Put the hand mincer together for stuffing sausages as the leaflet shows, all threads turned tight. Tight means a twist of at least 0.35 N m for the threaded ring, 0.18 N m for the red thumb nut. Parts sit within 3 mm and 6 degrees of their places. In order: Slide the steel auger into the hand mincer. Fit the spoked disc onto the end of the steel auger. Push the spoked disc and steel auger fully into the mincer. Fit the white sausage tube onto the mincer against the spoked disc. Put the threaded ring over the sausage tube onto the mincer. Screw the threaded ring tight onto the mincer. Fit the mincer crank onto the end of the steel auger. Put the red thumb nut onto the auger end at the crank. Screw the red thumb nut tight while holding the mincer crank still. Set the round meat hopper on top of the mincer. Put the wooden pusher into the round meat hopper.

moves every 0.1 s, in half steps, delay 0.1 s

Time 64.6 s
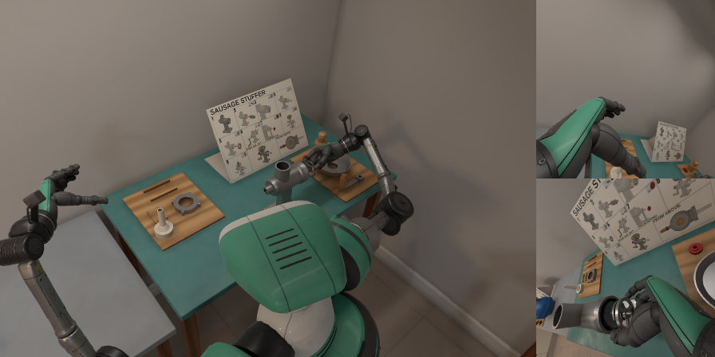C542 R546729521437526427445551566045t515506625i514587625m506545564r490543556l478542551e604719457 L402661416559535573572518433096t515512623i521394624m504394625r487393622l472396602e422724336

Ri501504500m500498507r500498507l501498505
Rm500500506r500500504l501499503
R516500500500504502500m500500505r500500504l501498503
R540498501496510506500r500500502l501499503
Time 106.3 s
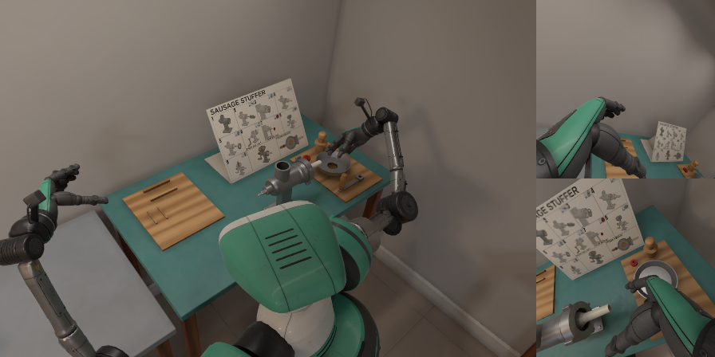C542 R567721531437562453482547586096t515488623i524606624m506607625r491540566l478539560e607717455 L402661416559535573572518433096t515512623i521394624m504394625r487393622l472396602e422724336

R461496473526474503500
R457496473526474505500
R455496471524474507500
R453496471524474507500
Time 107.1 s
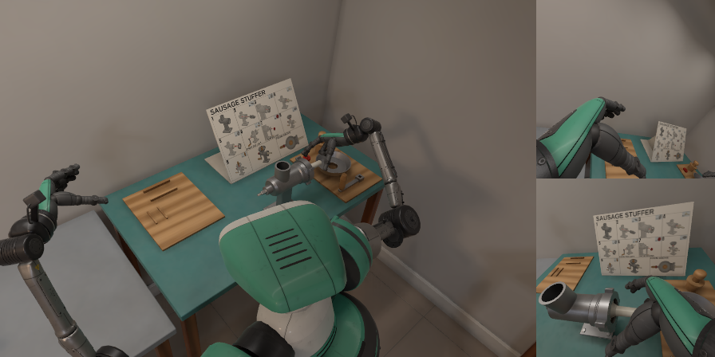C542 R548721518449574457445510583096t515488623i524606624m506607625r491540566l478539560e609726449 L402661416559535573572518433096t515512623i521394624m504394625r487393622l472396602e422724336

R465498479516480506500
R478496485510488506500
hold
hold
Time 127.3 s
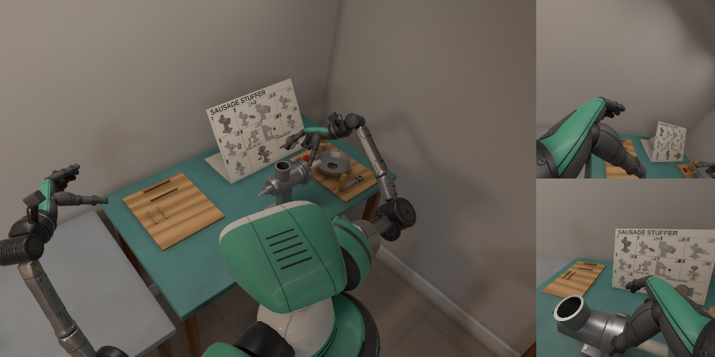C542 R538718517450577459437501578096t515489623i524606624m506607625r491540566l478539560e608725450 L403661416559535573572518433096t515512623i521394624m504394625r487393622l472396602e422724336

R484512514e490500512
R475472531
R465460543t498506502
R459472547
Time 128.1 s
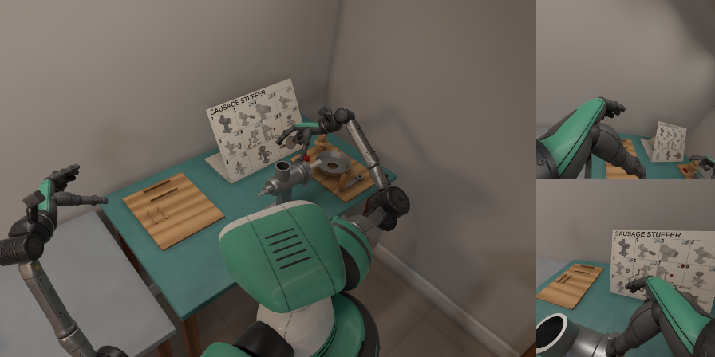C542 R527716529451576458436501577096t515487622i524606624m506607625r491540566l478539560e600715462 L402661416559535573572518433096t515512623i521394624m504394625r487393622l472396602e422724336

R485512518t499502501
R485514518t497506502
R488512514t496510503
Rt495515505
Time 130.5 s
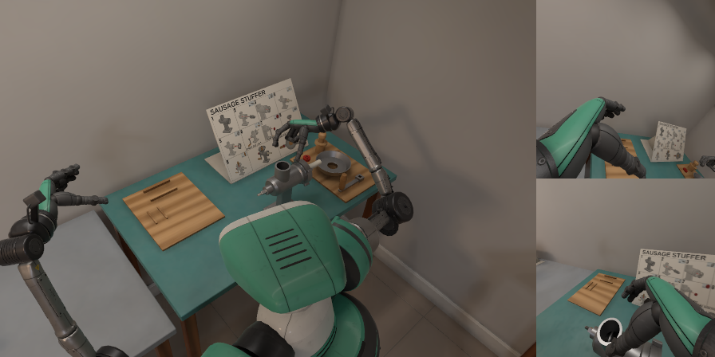C542 R520697502447573457427486567076t515490624i523580625m506583625r491540566l478539560e605721456 L402661416559535573572518433096t515512623i521394624m504394625r487393622l472396602e422724336

R481450403509494520500t500508500e519520469
R479450403511496520500t500509499
R477450403513500522500t500511500
R477450407513502524500t500511500
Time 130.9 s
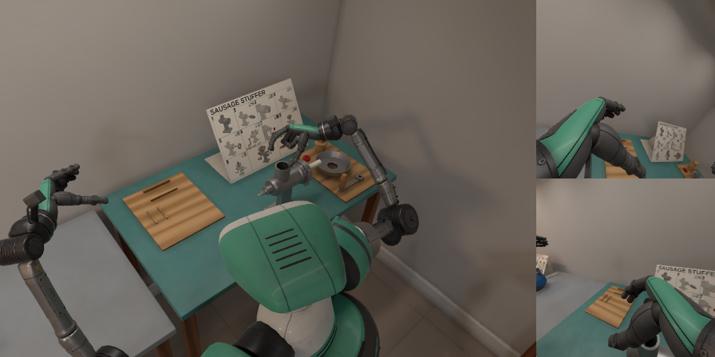C542 R515687481438568462428471563060t515504624i523579625m506579625r490540566l479539559e609725449 L402661416559535573572518433096t515512623i521394624m504394625r487393622l472396602e422724336

R482458423511502522500t500506500i500497500m500497500e511514476
R486470442509502518500t501515499i500491499m500492498r500500497l500500498e511506478
R493484470504502510500t500503500i500501500m500501500r501500500l500500501
R498494490i500503500r500500501l500500501
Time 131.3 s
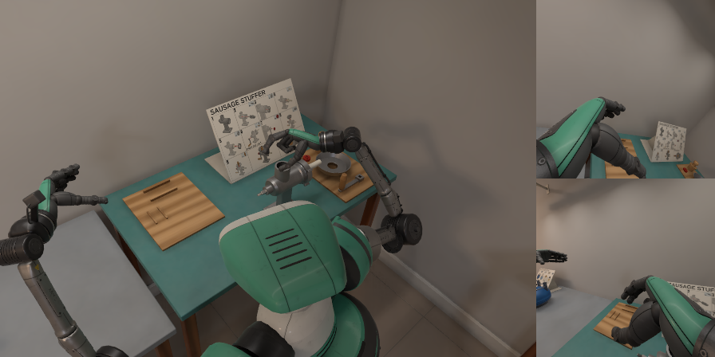C542 R511679466428562468435456562042t515517624i524574625m506574624r490540565l479539559e611727445 L402661416559535573572518433096t515512623i521394624m504394625r487393622l472396602e422724336

Rl500500501
hold
hold
B499497498
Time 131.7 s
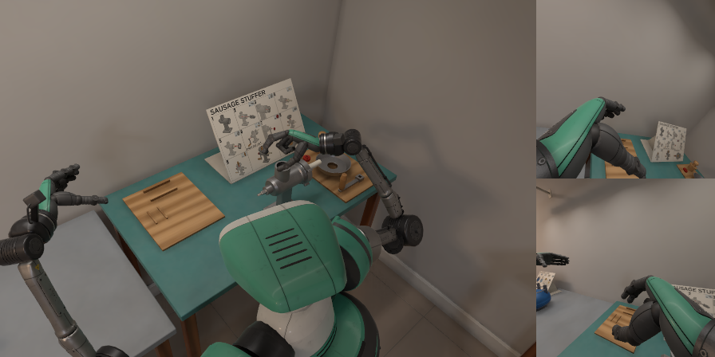C542 R511678466428561468435456562050t515514625i524579625m506579625r490540566l478539560e611727445 L402662416559535573572518433096t515512623i521394624m504394625r487393622l472396602e422724336

B498492496
B496486492
B494481489
B492476486
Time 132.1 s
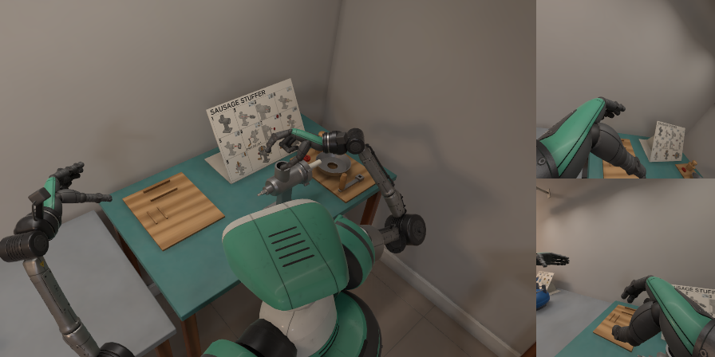C542 R516678469427561470436456563050t515514625i524579625m506579625r490540566l478539560e617727447 L406662421560535572571518432096t515512623i521394624m504394625r487393622l472396602e426724342

R504500502 B490471483
B489466480
B488462478
B487458476
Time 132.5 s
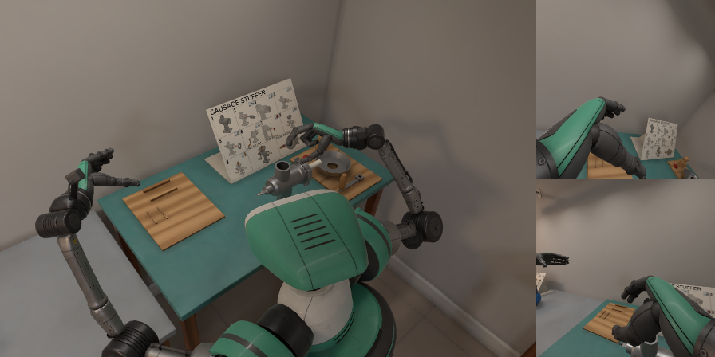C542 R531678477426561473439456566050t515514625i524579625m506579625r490540566l478539560e630727450 L419662434564535569568518429096t515512623i521394624m504394625r487393622l472396602e434724353

B485455474
B484452473
B483450471
B483449470
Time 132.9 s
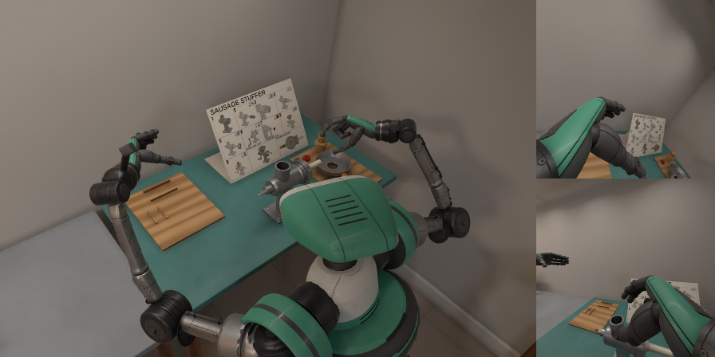C542 R561678491424561480445456571050t515514625i524579625m506579625r490540566l478539560e660727457 L446662459570535563561518423096t515512623i521394624m504394625r487393622l472396602e456724379

B482448469
B482447469
B482446469
B483447469
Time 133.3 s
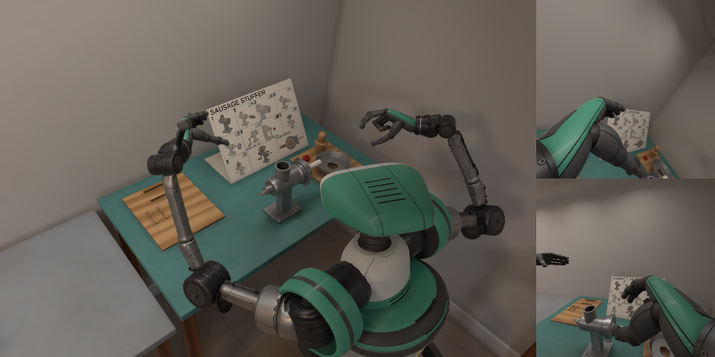C542 R594678503422561487452456576050t515514625i524579625m506579625r490540566l478539560e690727459 L477662481575535556553518417096t515512623i521394624m504394625r487393622l472396602e479724401

B483449470
B484451471
B485453473
B486456475
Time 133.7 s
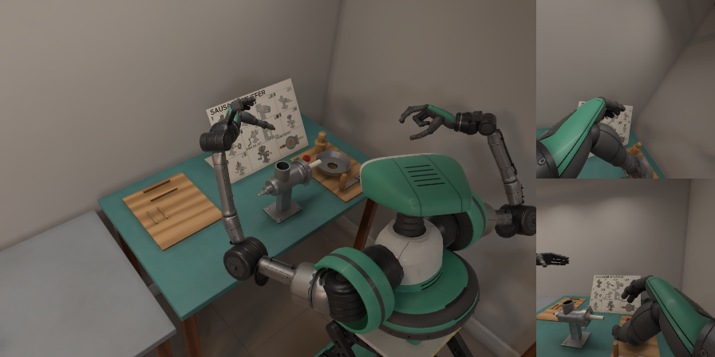C542 R627678511421561494459456580050t515514625i524579625m506579625r490540566l478539560e717727459 L508661501580535549546518413096t515512623i521394624m504394625r487393622l472396602e502724420

B487460477
B488463479
B489468481
B491472484
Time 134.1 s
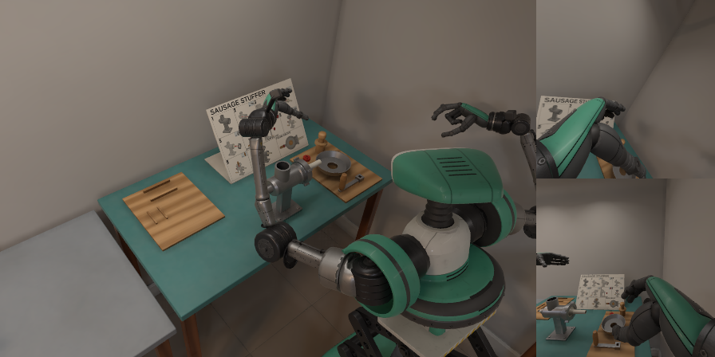C542 R652678516421561499465456583050t515514625i524579625m506579625r490540566l478539560e737727458 L533661513583535544540518410096t515512623i521394624m504394625r487393622l472396602e520724433

B493477487
B495483490
B496489493
B498494496
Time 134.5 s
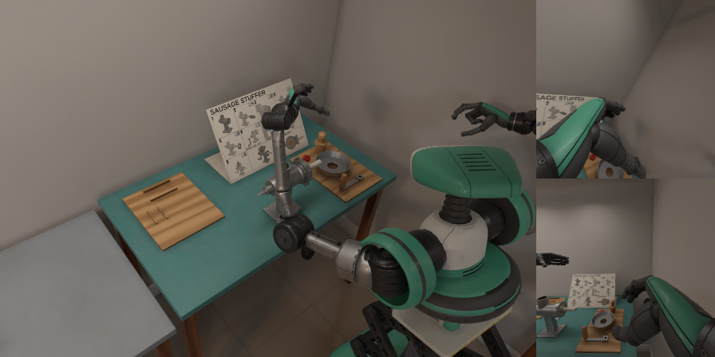C542 R666679518421561502468456584050t515514625i524579625m506579625r490540566l478539560e747727456 L546661520585535540536518409096t515512623i521394624m504394625r487393622l472396602e530724438

hold
hold
hold
hold
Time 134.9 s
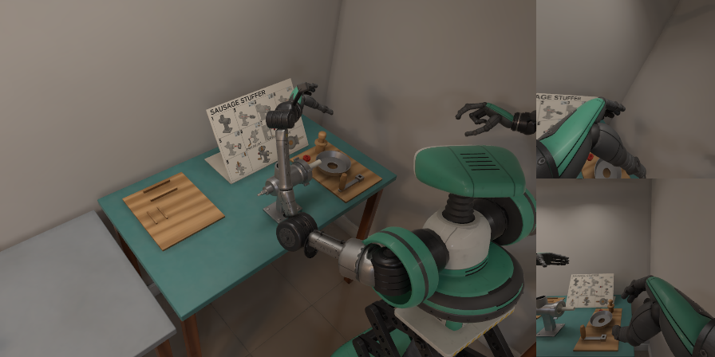C542 R667678517421561503468456584050t515514625i524579625m506579625r490540566l478539560e748727456 L547661520585535540536518408096t515512623i521394624m504394625r487393622l472396602e530724439

hold
hold
Li499500500m500507500r500502500
Li497500500m500533494r500520501l501508504
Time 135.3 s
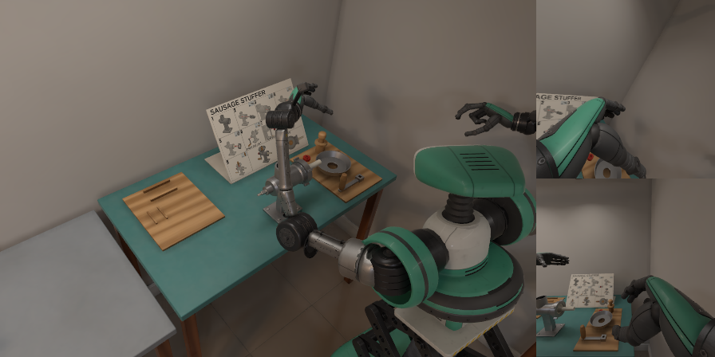C542 R667678517421561503468456584050t515514625i524579625m506579625r490540566l478539560e748727456 L547661520585535540536518408096t515512623i521394624m504394625r487393622l472396602e530724439

Li495500500m501555473r501551487l503537506
Li495500500m502550457r502562457l507561486
Lm502527461r502542447l506553460
Lr502515463l505526456
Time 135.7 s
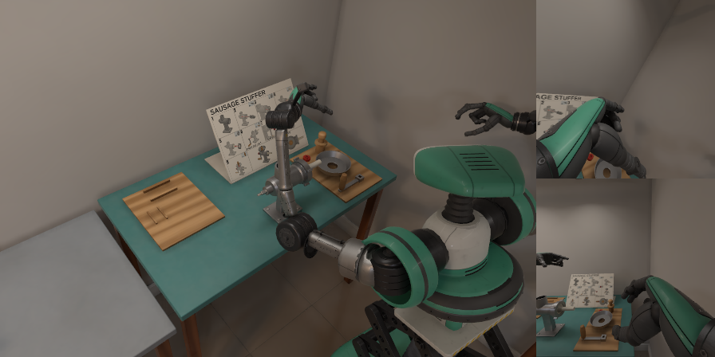C542 R667678517421561503468456584050t515514625i524579625m506579625r490540566l478539560e748727456 L547661520585535540536518408073t515512623i516395624m505453591r489455594l476449600e530724439

Lm500502493r501501487l501504474
Lm500501494r500500498
Lr500500498
Lt500499500i500504501m500500497r500499496l500500496
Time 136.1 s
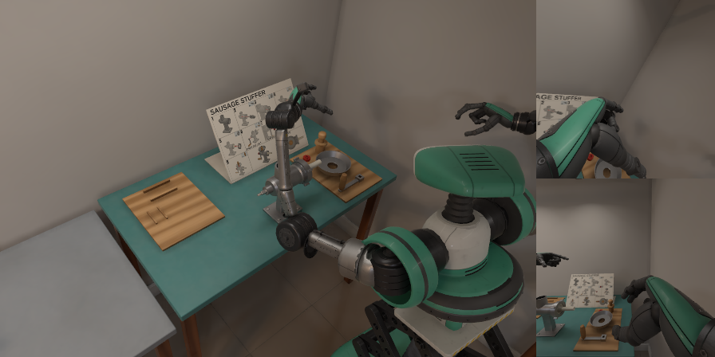C542 R667678517421561503468456584050t515514625i524579625m506579625r490540566l478539560e748727456 L547661520585535540536518408072t515512623i515395624m506456576r490460570l479461564e530724439

L512502492496498506500t500494502i500512502
L525506481490494512500t500488501i500517501
L541520479485492520500t500485501i500514501
L556540486479490527500i500511500
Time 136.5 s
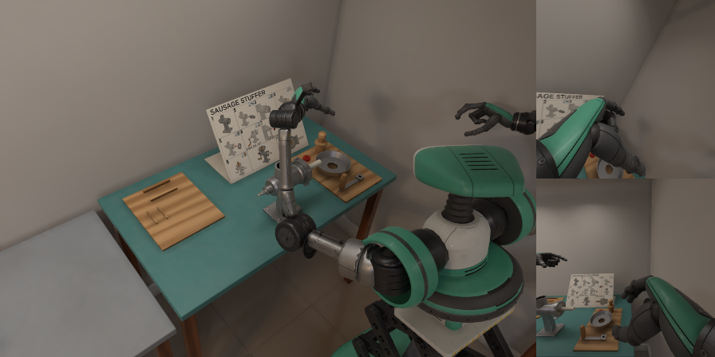C542 R667678518421561503468456584050t515514625i524579625m506579625r490540566l478539560e748727456 L551663518581542541538516409055t515503625i515410625m506457574r490460566l479461560e528723437

L562560498479490529500t500490500i500510500
L562574508479490527500t500488500i500504500e504510502
L561582516479490527500i500504500e510512508
L561586522481490525500i500508499m500500499l500500499e512510510
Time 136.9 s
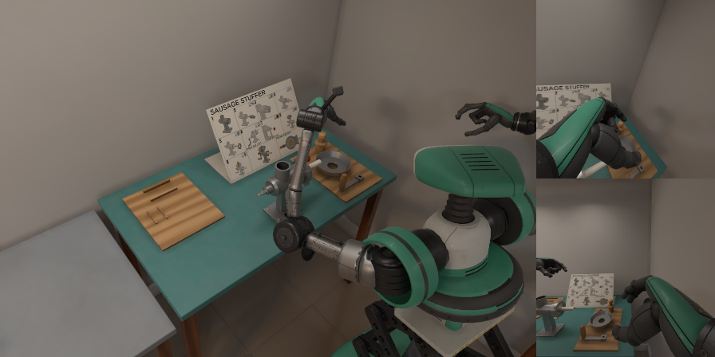C542 R667678517421561503468456584050t515514625i524579625m506579625r490540566l478539560e748727456 L563678518567563538542509410036t515489625i515419626m506457574r490460566l479461560e529724437

L559586524481492525500t500502500i500501500m501500500l500499500e512508512
L557586524481492525500t500499500i500499500e514506516
L555586526483492525500i500498500m500500501e519504519
L555586528483492523500e525502521
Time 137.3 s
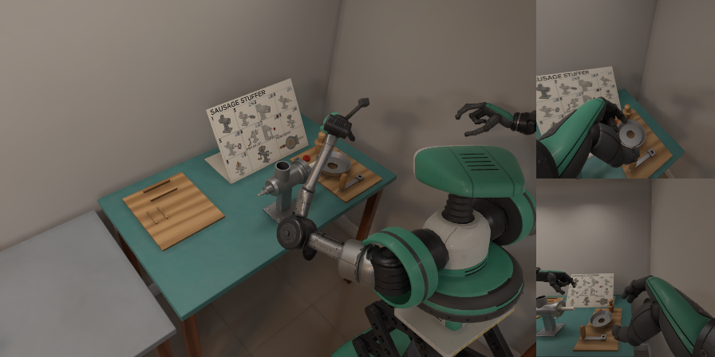C542 R667678517421561503468456584050t515514625i524579625m506579625r490540566l478539560e748727456 L575698523551580532547504412032t515486625i515421625m507457574r490460566l479460560e532726440

L551588530481490523500l500501500e529500527
L551588532483490525500e533498531
L551590536483490525500e527482531
L549588538481492525500e519458531
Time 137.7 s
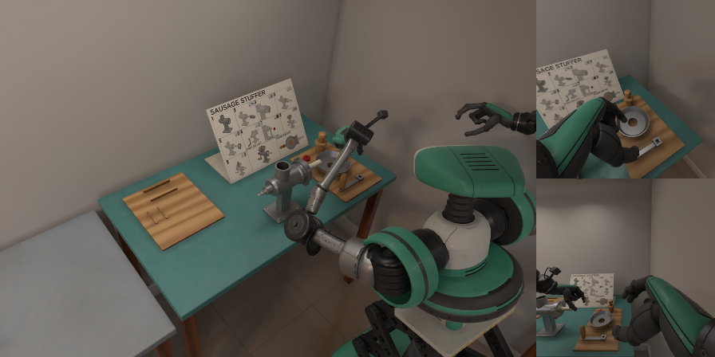C542 R667678517421561503468456584050t515514625i524579625m506579625r490540566l478539560e748727456 L586718529534591523553501415031t515485625i515422625m506457575r490460566l478461560e538724446

L545588539481490525500e523444535
L543590541481490525500e535440541
L539588545481490525500e557456544
L537590547481490525500e577476546
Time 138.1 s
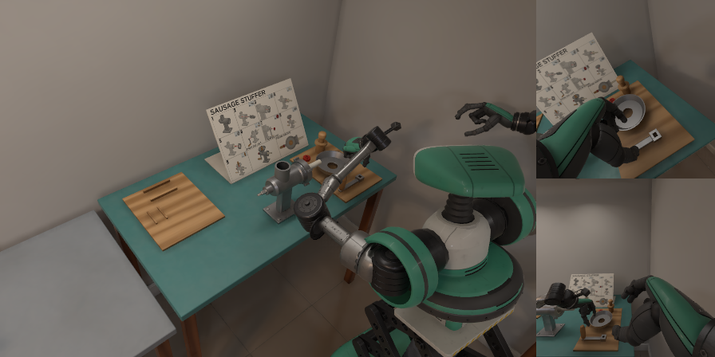C542 R667678517421561503468456584050t515514625i524579625m506579625r490540566l478539560e748727456 L595738538515598510558499419031t515485625i515422625m506457575r490460566l478461560e547713455

L535578541485492522500e577476540
L527560531489494516500e565472530
L515534518492496510500e543478517
L506512506e518490505
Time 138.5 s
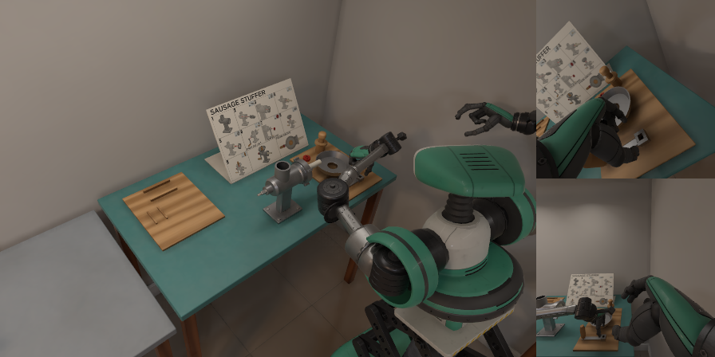C542 R667678518421561503468456584050t515514625i524579625m506579625r490540566l478539560e748727456 L601753546500600499563499423031t515485625i515422625m506457575r490460566l478461560e561708462

hold
hold
hold
hold
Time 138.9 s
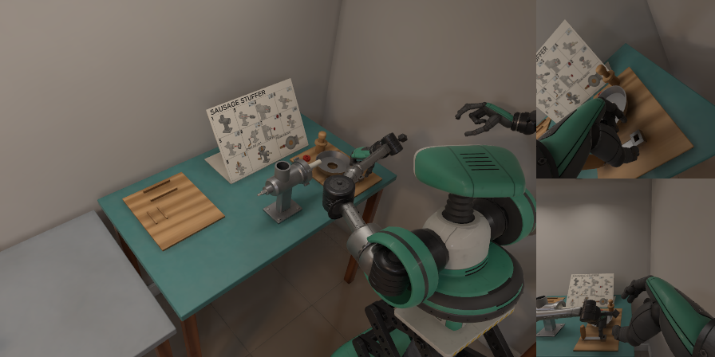C542 R667678518421561503468456584050t515514625i524579625m506579625r490540566l478539560e748727456 L601754546499600499563499423031t515485625i515422625m506457575r490460566l478461560e561708462

hold
L504514496500498500500
L508530494
L508538496
L502536498
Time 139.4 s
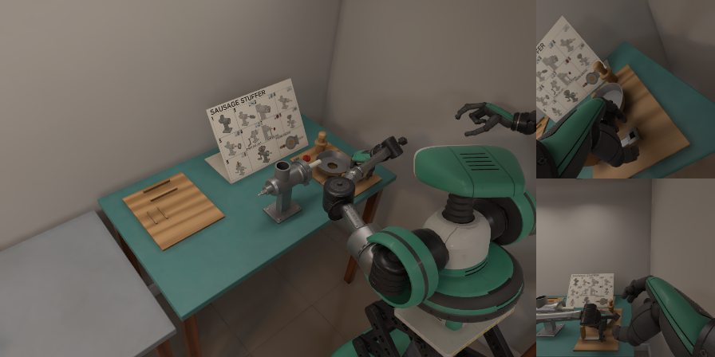C542 R667678517421561503468456584050t515514625i524579625m506579625r490540566l478539560e748727456 L602760545499600499564499423031t515485625i515422625m506457575r490460566l478461560e562710462

L500522500
L500508500
hold
hold
Lt500495500i500505500
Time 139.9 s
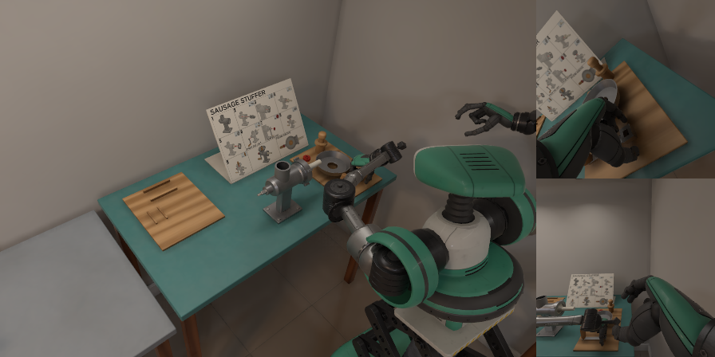C542 R667678517421561503468456584050t515514625i524579625m506579625r490540566l478539560e748727456 L602763545499600499564499423031t515485625i515422625m506457575r490460566l478461560e562712462

hold
Lt500495500
Lt500495500i500504500
Li500504500
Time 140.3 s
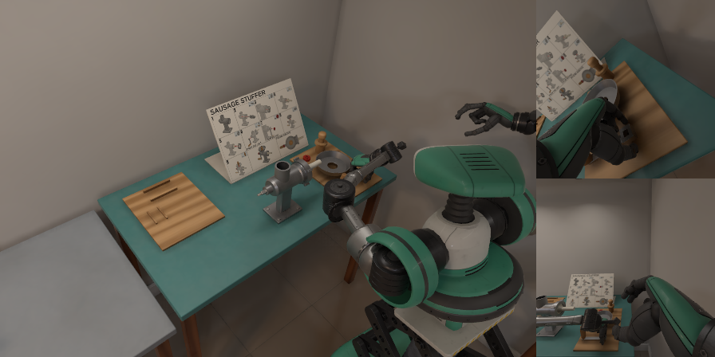C542 R667678517421561503468456584050t515514625i524579625m506579625r490540566l478539560e748727456 L602762545499600499564499423023t515479625i515427625m506457575r490460566l478461560e562712462

Lt500495500i500504500
Lt500495500i500504500
Lt500495500i500504500
Lt500495500i500504500
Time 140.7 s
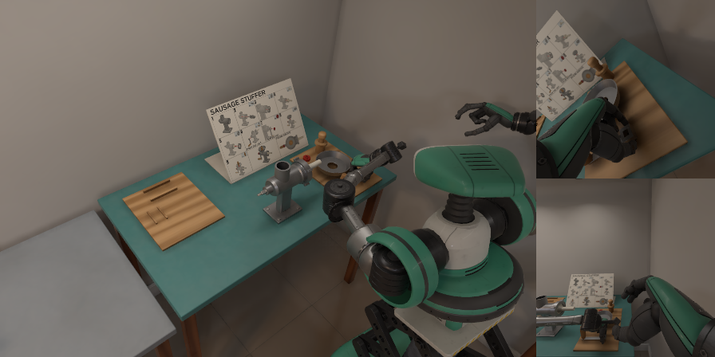C542 R667678517421561503468456584050t515514625i524579625m506579625r490540566l478539560e748727456 L602762545499600499564499423016t516474625i515431625m506457575r490460566l478461560e562712462

Lt500495500i500504500
Lt500495499i500504500
Lt500497499i500502500
Lt500492498i501508498m500500498r500500499l501499498
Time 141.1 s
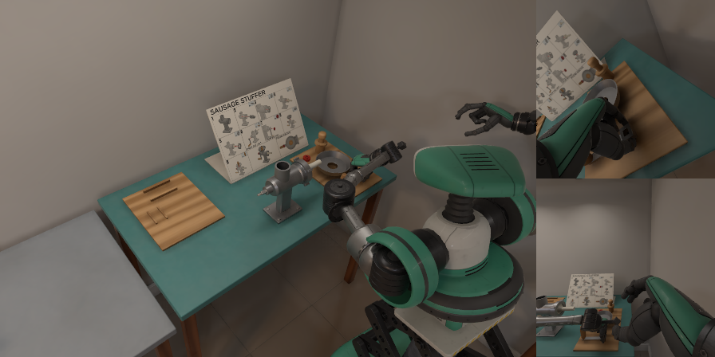C542 R667678517421561503468456584050t515514625i524579625m506579625r490540566l478539560e748727456 L602762545499600499564499423011t516471625i515433626m506457575r490460566l478461560e562712462

Lt500487496i501513496m500500497r500500497
Lt501486496i502514496m500500497l501500497
L500500498t501485496i502514496m500500497r500500497l501500497
Lm500500497r500500497
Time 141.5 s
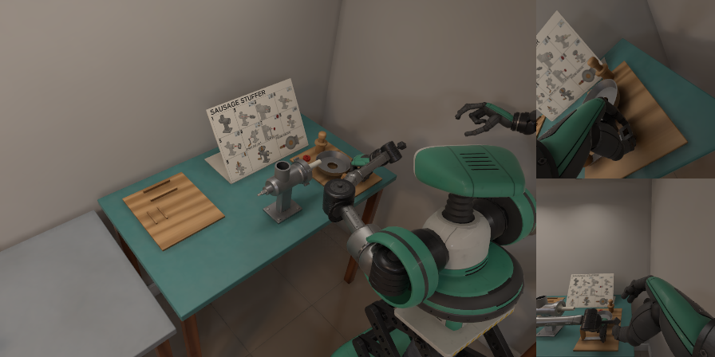C542 R667678517421561503468456584050t515514625i524579625m506579625r490540566l478539560e748727456 L602762545499600499564500423010t516470624i515434625m506456571r490460563l479461557e562712462

Lm500500497r500500497l500500498
Lm500500497r500500497l500500498
L502490502
L506472506t500486496m500500497r500499497l500499498
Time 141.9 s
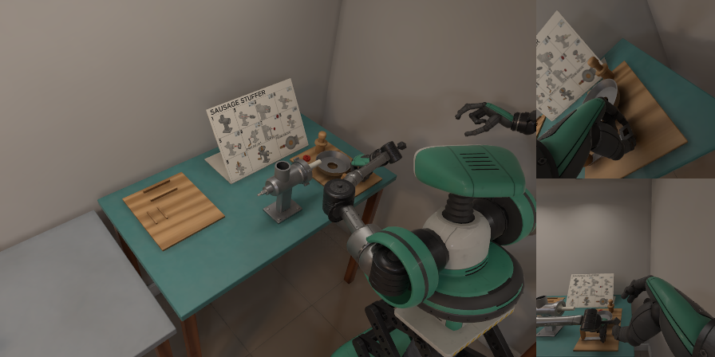C542 R667678518421561503468456584050t515514625i524579625m506579625r490540566l478539560e748727456 L602762545499600499564499423010t516470625i515434625m506456567r490460559l479461554e562711462

L510450508
L514436510m500500497l500499498e516458508
L514428510r499499499e518450507
L508426508e516450504
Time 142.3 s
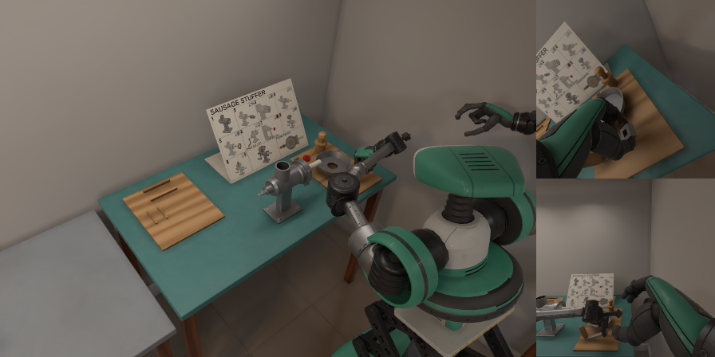C542 R667678517421561503468456584050t515514625i524579625m506579625r490540566l478539560e748727456 L605749547499600499564499423010t515470624i515434625m506456564r490459557l479459552e566704464

L504426504m500499498r499499499l500499499e512446500
L500426500e508448498
L498428496e504450494
L496426496e504448492
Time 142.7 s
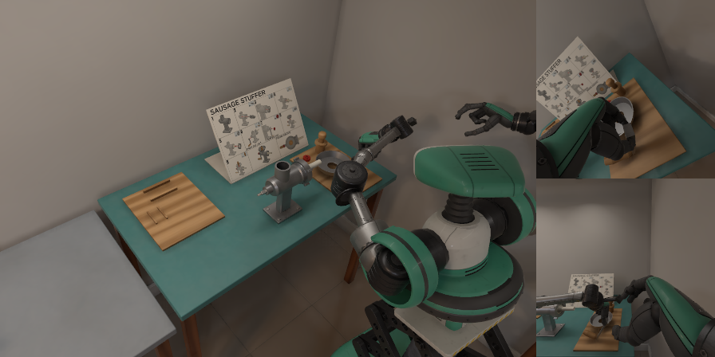C542 R667678517421561503468456584050t515514625i524579625m506579625r490540566l478539560e748727456 L605734548500600499564499423010t515470624i515434625m506455562r490458556l478458551e567692463

L480426493502500498500e486456488
L456428487506498496500
L433428484512496494500
L419430480516496492500e421486466
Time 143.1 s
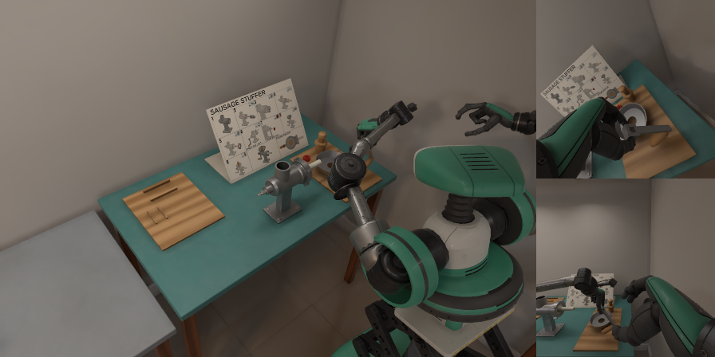C542 R667678518421561503468456584050t515514625i524579625m506579625r490540566l478539560e748727456 L597718546502600504565501424010t515470624i515434625m506455562r490458556l478458551e559684459

L413432481518496491500
L413432481518496491500
L415434481516496492500
L413434481516496492500
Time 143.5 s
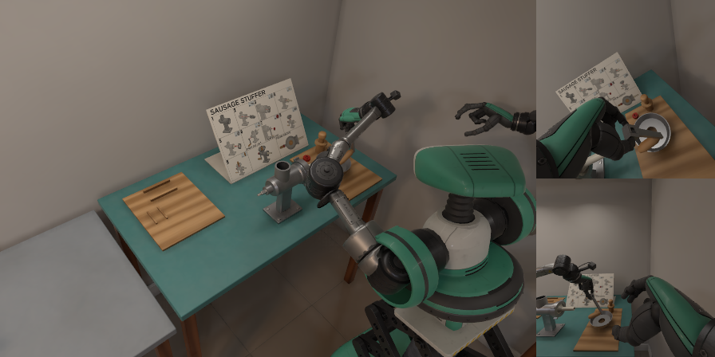C542 R667678518421561503468456584050t515514625i524579625m506579625r490540566l478539560e748727456 L578703542508598517568507427010t515470624i515434625m506455562r490458556l478458551e542682449

L411436479518496491500t503486496r500499499
L411438475518496491500
L411442471516496492500
L409448469516496494500
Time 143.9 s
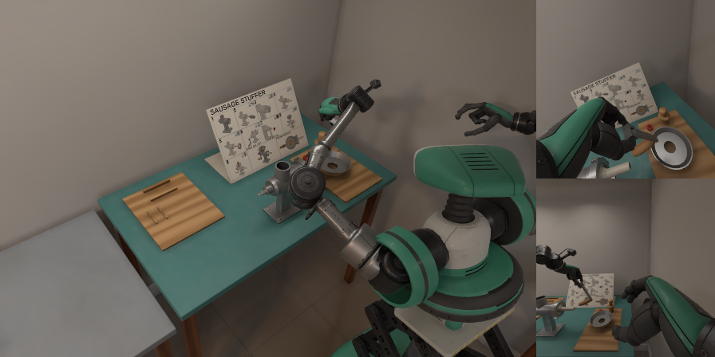C542 R667678517421561503468456584050t515514625i524579625m506579625r490540566l478539560e748727456 L559690537514594530571512430010t516470625i515434625m506455562r490457556l478458551e530682437

L407452465516496496500
L405460461514496496500
L405466457514498496500
L405470455514498496500
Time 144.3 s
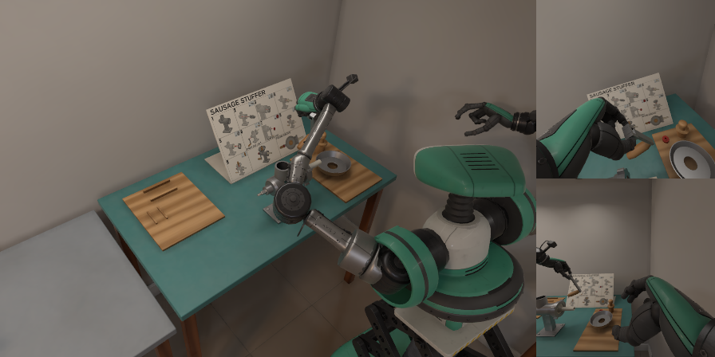C542 R667678518421561503468456584050t515514625i524579625m506579625r490540566l478539560e748727456 L538681529516590541573517433010t516470625i515434625m506455562r490457556l478458551e520684424

L404476451512498498500
L406484447512498498500
L408488443512498500500
L408494441510498500500
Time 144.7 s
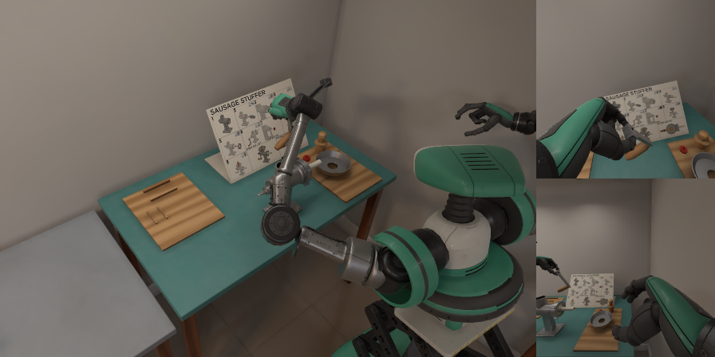C542 R667678518421561503468456584050t515514625i524579625m506579625r490540566l478539560e748727456 L518678518517586549574522436010t516470625i515434625m506455562r490457556l478458551e513689408

L408498441510500502500
L410506439510500502500
L414514437510500502500
L420524434510502504500
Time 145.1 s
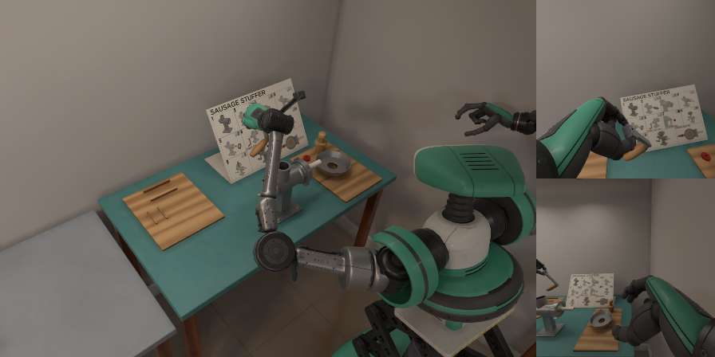C542 R667678518421561503468456584050t515514625i524579625m506579625r490540566l478539560e748727456 L498679505516582555574527438010t516470625i515434625m506455562r490457556l478458551e511695392

L430540432508502506500t500486496
L444558434508504508500
L464572439506506510500
L488586446502506512500
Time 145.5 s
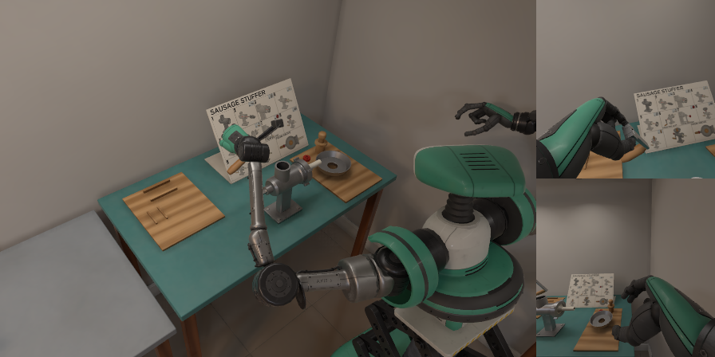C542 R667678517421561503468456584050t515514625i524579625m506579625r490540566l478539560e748727456 L486691490513580559570535438010t515470624i515434625m506455562r490457556l478458551e513701373

L509594454500506512500
L521598461500506512500
L527598465500508512500
L531598467500508512500e528498449
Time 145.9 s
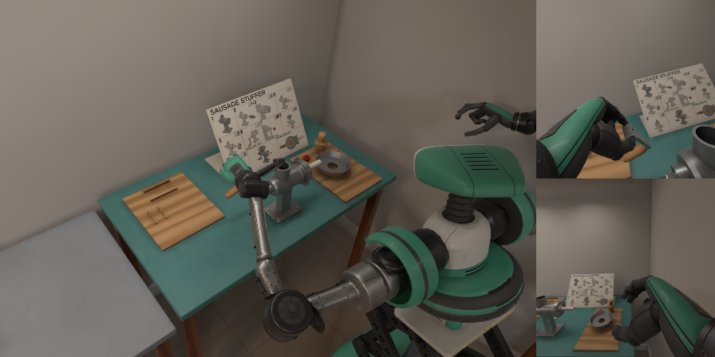C542 R667678517421561503468456584050t515514625i524579625m506579625r490540566l478539560e748727456 L489713482508580559563542435010t515470624i515434625m506455562r490457556l478458551e520701356

L531590471498506514500
L527576479494502516500
L526554489489496518500
L520522499483488523500
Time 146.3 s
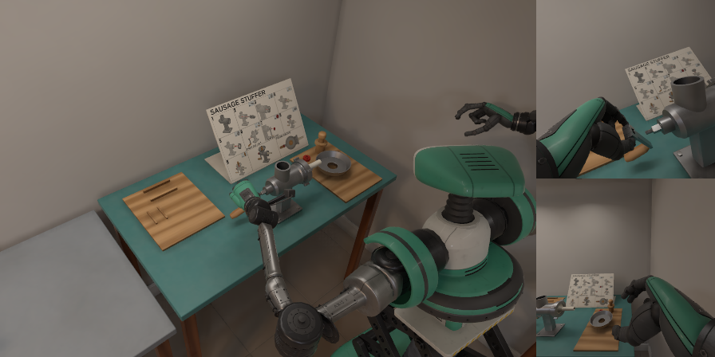C542 R667678517421561503468456584050t515514625i524579625m506579625r490540566l478539560e748727456 L495730477498583555557546432010t515470624i515434625m506455562r490457556l478458551e524700350

L516502508479484525500
L512496512479482527500
L512496510481484525500
L510494508485488520500
